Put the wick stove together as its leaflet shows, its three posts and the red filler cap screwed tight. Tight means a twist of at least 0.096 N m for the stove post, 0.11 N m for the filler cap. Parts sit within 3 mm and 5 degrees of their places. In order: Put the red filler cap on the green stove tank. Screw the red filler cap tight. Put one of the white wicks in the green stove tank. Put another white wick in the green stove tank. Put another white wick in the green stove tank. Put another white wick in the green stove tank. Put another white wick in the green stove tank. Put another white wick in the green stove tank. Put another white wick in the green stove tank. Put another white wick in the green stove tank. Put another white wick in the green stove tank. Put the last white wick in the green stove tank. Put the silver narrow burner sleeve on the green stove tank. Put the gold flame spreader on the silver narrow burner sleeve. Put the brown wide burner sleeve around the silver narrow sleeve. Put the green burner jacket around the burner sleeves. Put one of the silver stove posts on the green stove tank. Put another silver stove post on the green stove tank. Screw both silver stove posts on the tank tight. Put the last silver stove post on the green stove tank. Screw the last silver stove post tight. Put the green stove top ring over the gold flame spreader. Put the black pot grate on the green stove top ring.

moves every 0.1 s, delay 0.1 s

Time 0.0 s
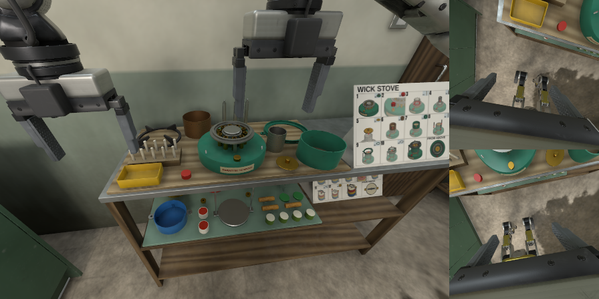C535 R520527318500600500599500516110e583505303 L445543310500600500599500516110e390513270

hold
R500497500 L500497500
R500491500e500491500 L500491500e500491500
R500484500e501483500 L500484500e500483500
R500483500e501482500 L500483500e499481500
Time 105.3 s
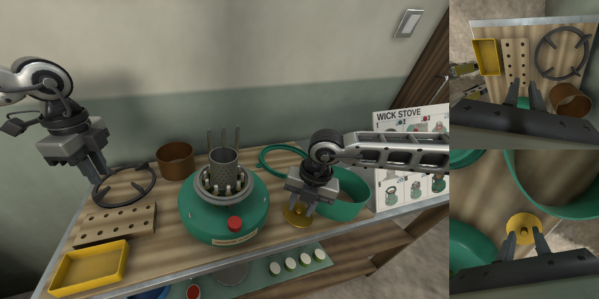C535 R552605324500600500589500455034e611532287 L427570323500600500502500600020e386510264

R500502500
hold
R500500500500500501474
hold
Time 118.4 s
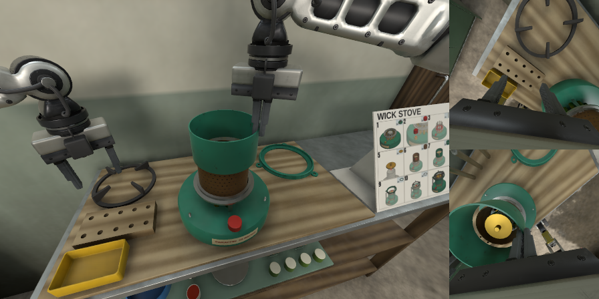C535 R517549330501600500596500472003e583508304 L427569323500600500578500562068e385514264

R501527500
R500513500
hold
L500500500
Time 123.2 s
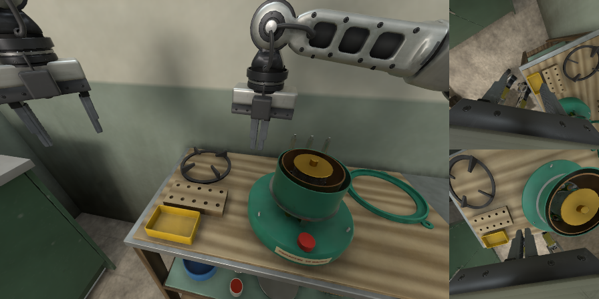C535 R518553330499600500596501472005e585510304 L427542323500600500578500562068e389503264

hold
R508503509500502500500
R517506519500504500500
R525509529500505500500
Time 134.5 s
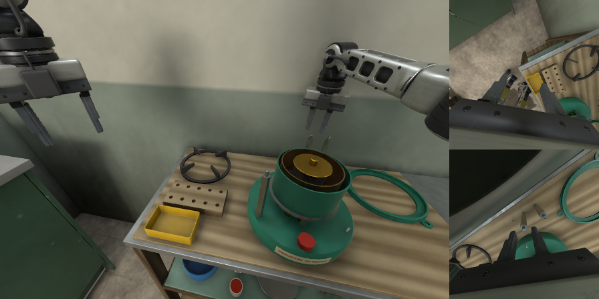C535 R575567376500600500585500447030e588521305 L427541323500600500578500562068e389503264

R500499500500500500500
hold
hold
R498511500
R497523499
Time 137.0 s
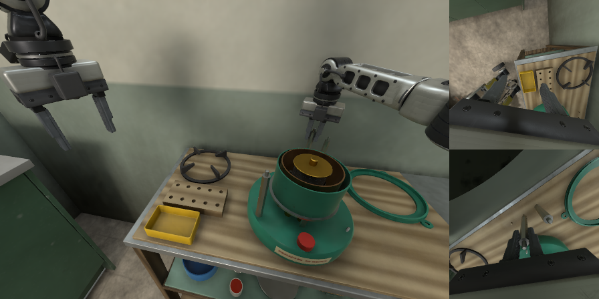C535 R575572373500600500586500449017e593523302 L439543322500600500542500591068e395499268

R519476461500487500500e538490469 L548505496500443500500e527482512
R519483454500485500500 L549505496500443500500e530482512
R516487451499484500500 L549505497501443500500e533482511
R511490449499483500500 L548506497501443499500e535482509
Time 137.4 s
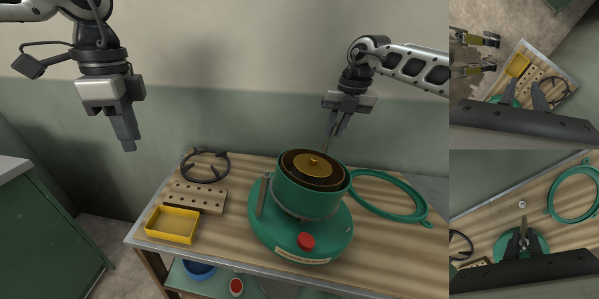C535 R583562356500600501594500466017e610521288 L460545320499600500460500592030e408491273

R506492448499482500500 L548506496500443499500e538483508
R499494447499482500500 L548505496500444500500e541483507
R494495447499482500500 L548506496500444500500e544485505
R489496448499482500500 L548506497500443500500e546486502
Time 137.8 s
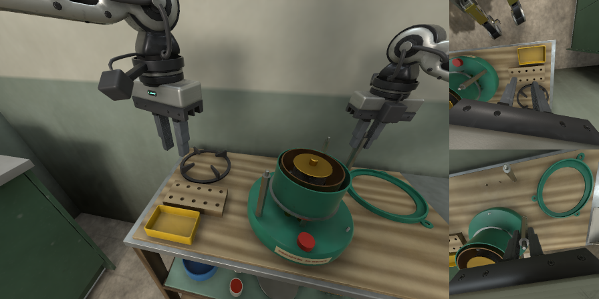C535 R584559334500600501600500492017e620524272 L481548318499600500405500532030e426484276

R483497450499482500500 L548505497501443500500e548489499
R478499452499483500500 L548505496501444500500e549491497
R476500455499485500500 L548506496500444499500e550494495
R479499466499488501500 L548506497500444499500e549499495
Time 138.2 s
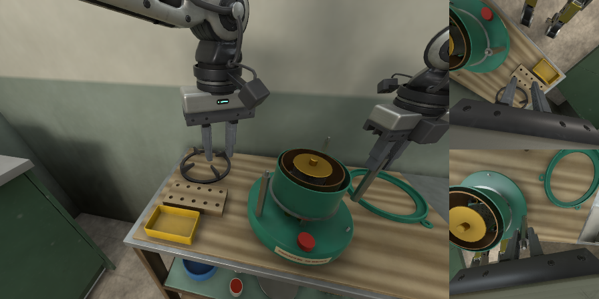C535 R576558313501600501599499517017e624527263 L502550317499600500413499451030e448480275

R485500477499492501500 L546506497501447500500e540509502
R491500489499496501500 L536504497500457500500e526514507
R496500497 L525503498500470499500e515514508
L512501499500484500500e506508505
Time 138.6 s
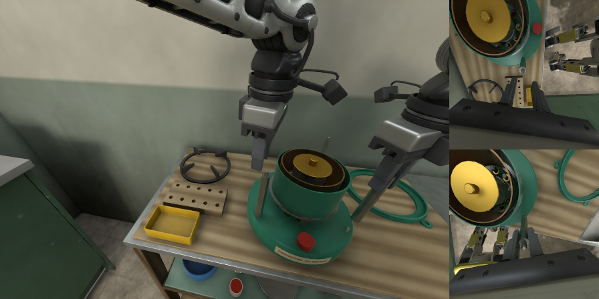C535 R571558305500600500596500527017e624528263 L519552315500600500465500406030e461485276

R500500500 L504501500500495500500
hold
hold
hold
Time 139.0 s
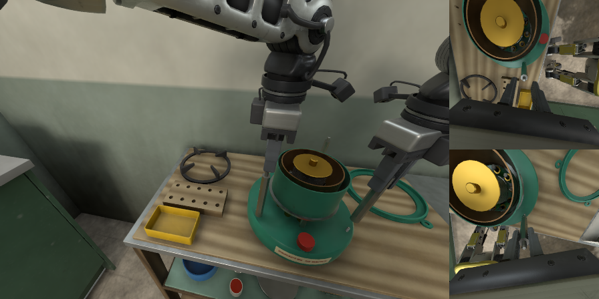C535 R571558305499600500596501527017e624528262 L521553315500600500473500404030e461486277

hold
R500509499 L499510500
R500518499 L498522500
R501520500 L499531500
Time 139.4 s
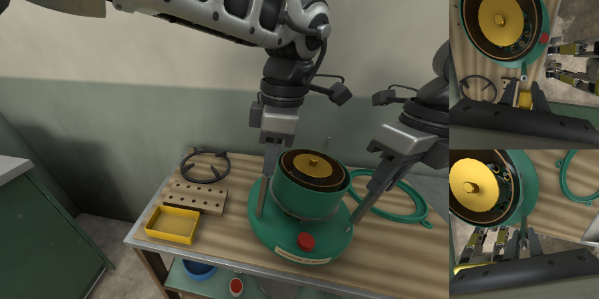C535 R571562304500600500596500527017e625529261 L521557315500600500473500404030e461487278

R501516500 L499532500e497514512
R500513500 L500524500e496513511
R499510500500500499500 L500513500e498507506
R500505499 L500506500e500502501
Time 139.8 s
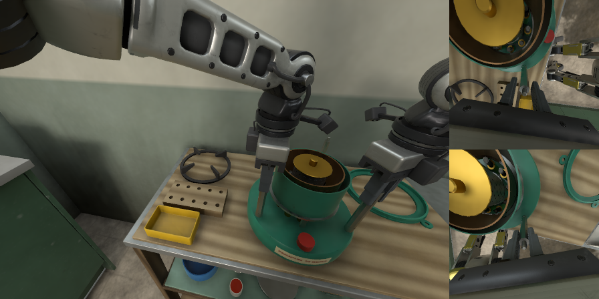C535 R571568305500600500596500527017e625530260 L521568315500600500473500404030e460491282

R500501499 Le500501500
L500500500
hold
L500499500501500500480
hold
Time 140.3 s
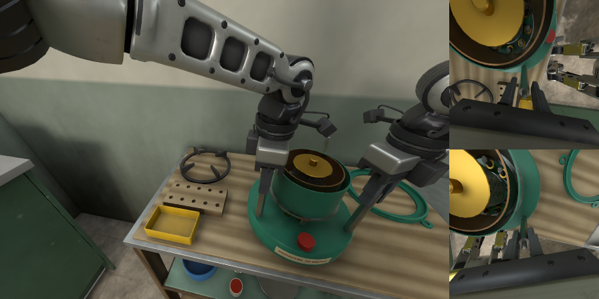C535 R571568305500600500596500527017e625530260 L521568315500600500473500404030e461491282

L500500500500500500500
hold
hold
L500500500500500500492
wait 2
R500501499500522500500
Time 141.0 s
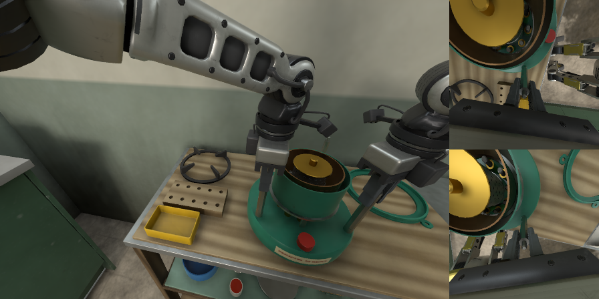C535 R571568305500600500596500527017e625530260 L521568315500600500473500404017e461491282

R500501499500545500500
R500501499500555500500
R500501499500556500500
R500501499500556500500
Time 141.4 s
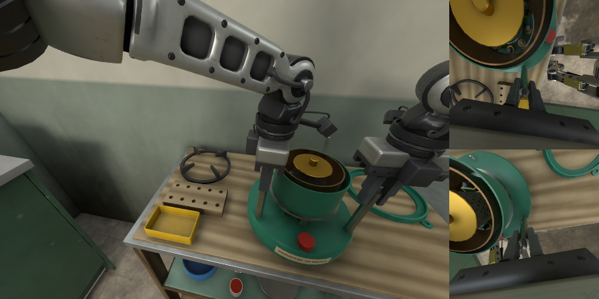C535 R571568305500600500594500466017e625530260 L521568315500600500473500404017e461491282

R500501499500556500500
R499501499500556500500
R499500499500556500500
R499500500500555500500
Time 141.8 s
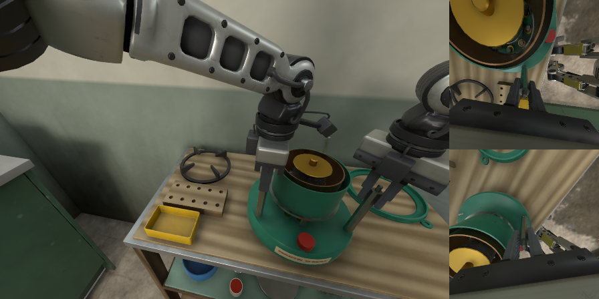C535 R571568305500600500539500408017e625530260 L521568315500600500473500404017e460491282

R499500500500555500500
R499500500500556500500
R499500500500556500500
R499500500500556500500
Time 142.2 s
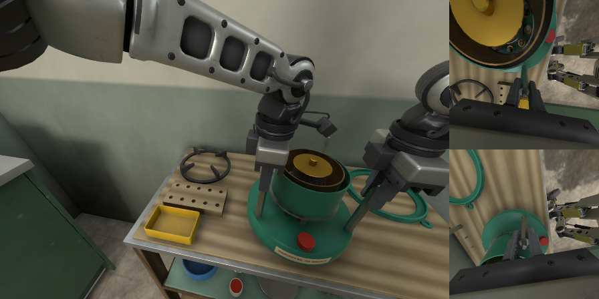C535 R571568304500600500459500409017e625530260 L521568315500600500473500404017e460491282

R499500500500556500500
R499500500501556500500
R499500500501555500500
R500500501500555500500
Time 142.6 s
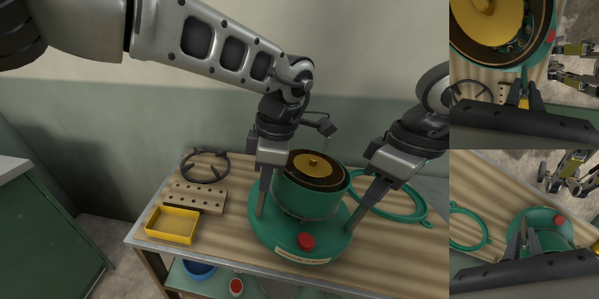C535 R571568304500600500405500468017e625531260 L521568315500600500473500404017e461491282

R500500501500555500500 L500500500500504500500
R500500501500555500500 L500500500500522500500
R500500501500555500500 L500500500500542500500
R500500500500556500500 L500500500500553500500
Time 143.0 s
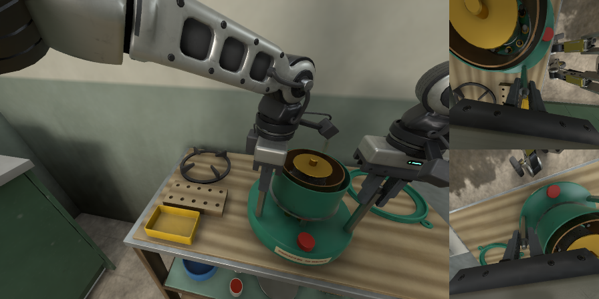C535 R571568304500600500412500547017e625531260 L521568315500600500453500412017e459493284

R500500500500556500500 L500500500500555500500
R500500500500555500500 L500500500500555500500
R500500500500555500500 L500500500500554500500
R500500500500555500500 L500500499500554500500
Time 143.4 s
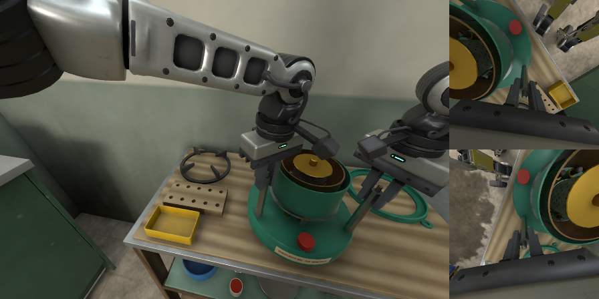C535 R571568304500600500474500597017e625531260 L521568315500600500403500474017e456499287

R500500500500552500500 L499500499500555500500
R500500500500532500500 L499500499500555500500
R500501500500508500514 L499500499500554500500
R501501500500479500509 L499500500500554501500
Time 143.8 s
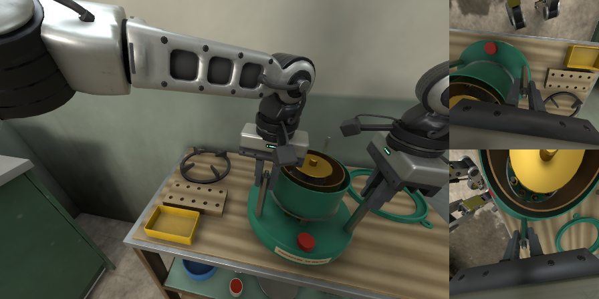C535 R571568304500600500532500595020e625531260 L521568315500600500415500552017e454504290

R500500500500457500500e500498499 L499500500500555501500
R500500500500447500500 L499500500500555500500
R500500500500445500500 L499500500500555500500
R500500499500445500500 L498500500500554501500
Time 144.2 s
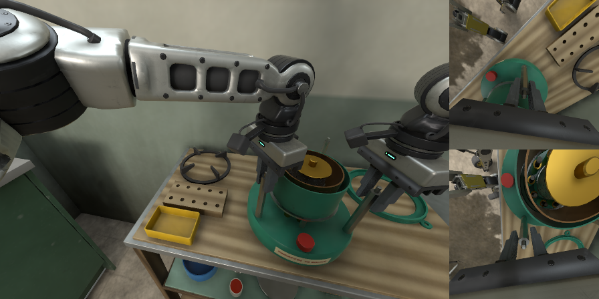C535 R571569305500600500471500596026e625531260 L521569315500600500479500598017e452509292

R499500499501445500500 L498500500500554501500
R499500500501445500500 L498500500500555500500
R500500500500445499500 L498500501500555500500
R500500500500445499500 L499500501500554500500
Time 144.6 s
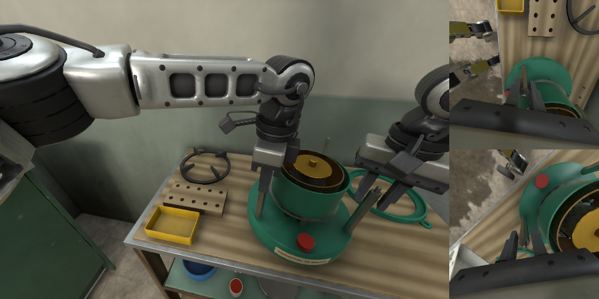C535 R571569304500600500410500544026e625531260 L521569315500600500557500582017e452513294

R500500500500445500500 L499500501500554500500
R500500500500445500500 L499500501501555500500
R500500501500445500500 L499500501501555500500
R499500500500445500500 L499500501500554500500
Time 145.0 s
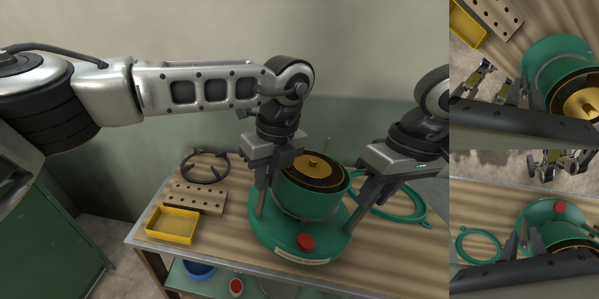C535 R571569304500600500406500465026e625531260 L521569315500600500599500516017e452516295

R499500500500445500500 L499500501500554500500e500502500
R500499500500445500500e499500500 L499500501501555500500
R500499501500445500500 L500500501500551500500
R500500500500445500500 L500500501500532500500
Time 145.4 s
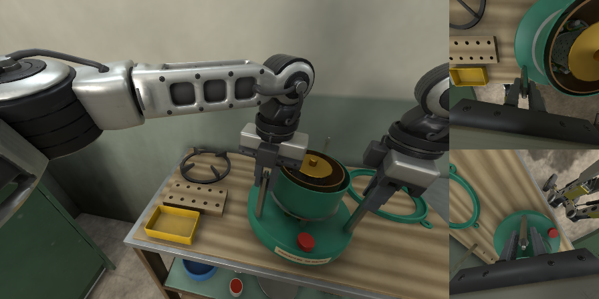C535 R571569304500600500461500408026e625531260 L521569315500600500580500440017e452517295

R500501500500445500500 L500500501500508500515
R500500500500445500500 L500500501500479500509
R500500500500445500500 L500500500500456500500
R500500500500445500500 L500500499500447500500
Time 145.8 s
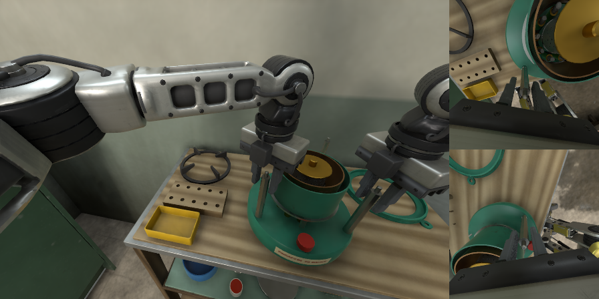C535 R571569304500600500541500409026e625532260 L521569315500600500582500443026e452517295

R500500500500445500500e499500501 L500500499500445500500
R500500500500445500500e499500501 L500500500500445500500
R500500500500445500500e499500501 L500500500500445500500
R500500500500445499500e499500501 L500500500500445500500
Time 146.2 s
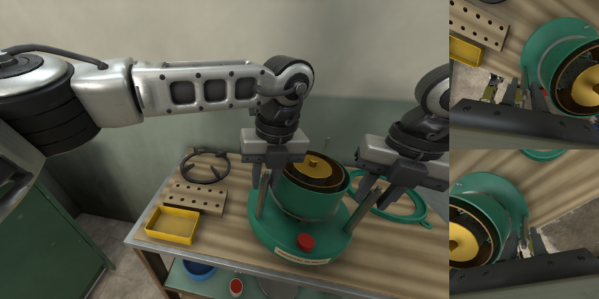C535 R571569304500600500595500467026e625532260 L521569315500600500598500520026e452514294

R500500500500445499500e499500501 L500500500500445500500
R500500500500445500500e500500500 L501500500500445499500
R500500500500449500500e500500500 L500500500500445500500
R500500500500468500500e500500500 L500500500500445500500
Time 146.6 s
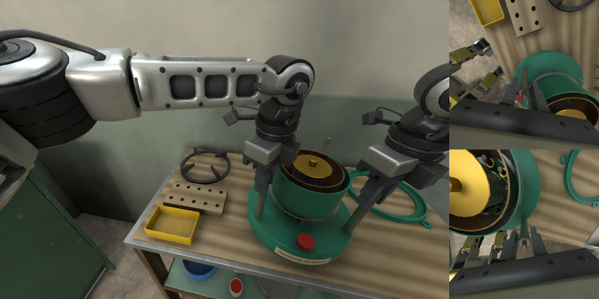C535 R571569304500600500589500546026e625532260 L521569315500600500552500585026e452511293

R500500500500491500484e499500500 L500500500500445500500
R500500500500520500500e500500500 L500500500500445500500
R500500500500543500500e500500500 L500500500500445500500
R500500500500554500500e500500500 L500500500500445500500
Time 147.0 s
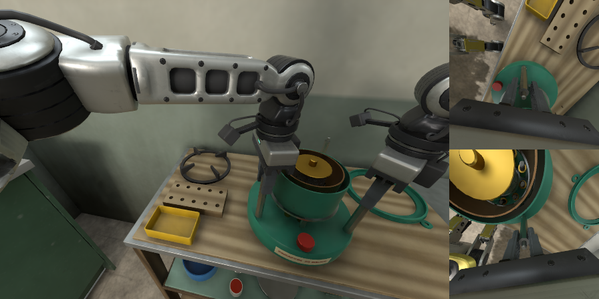C535 R571569304500600500590500544017e625532260 L521569315500600500473500596026e453507292

R500500500500555500500e500500500 L500500500500445500500
R500500500500555500500e500500500 L500500500500445500500
R500500500500555500500e500500500 L500500500501446500500
R500500500500555500500e500496498 L500500499500446500500e506488492
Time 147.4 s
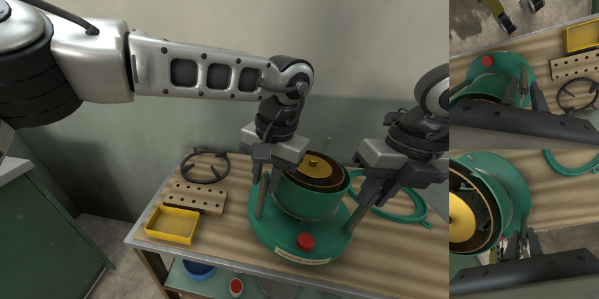C535 R571569304500600500593500465017e625532260 L521569315500600500411500547026e454503290

R500500500500555500500 L500500500500445500500
R500500500500563500500 L500499501500445500500
R500500500500562500500 L500499500500445500500
R500500500500556500500 L500500500500445500500
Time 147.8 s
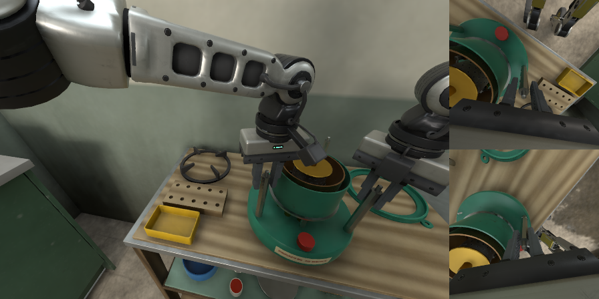C535 R571569304500600500538500408017e625530260 L521568315500600500405500468026e456497287

R500500500500555500500 L500500500500445500500
R500500500500555500500 L500500500500445500500
R500500500500552500500 L500500500500449500500
R500500500500533500500 L500500500500468500500
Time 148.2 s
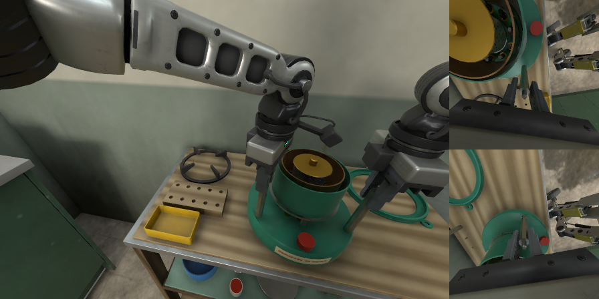C535 R571569304500600500459500409017e625530260 L521568315500600500458500409026e459493283

L500500500500488500500
hold
R500499500500500500500
hold
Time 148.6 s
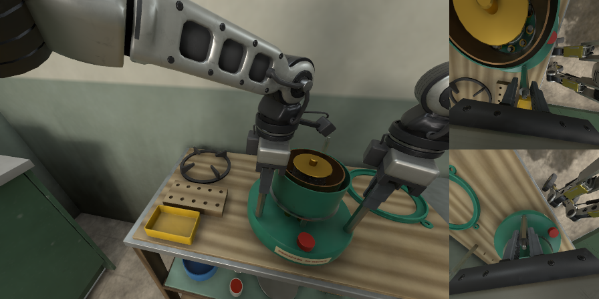C535 R571569304500600500442500418017e625530260 L521568315500600500477500403026e460492283

R500499500500504500500 L500500500500497500500
R500499500500523500500 L500500500500478500500
R500499500500543500500 L500500500500461500500
R500499500500553500500 L500500500500469500500
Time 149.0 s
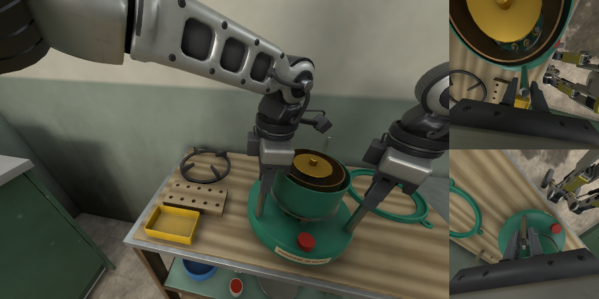C535 R571569304500600500419500441017e625531260 L521568315500600500507500400026e461491281

R500499500500555500500 L500500500500491500483
R500499500500555500500 L500500500500521500500
R500499500500555500500 L500500500500543500500
R500499500500555500500 L500500500500553500500
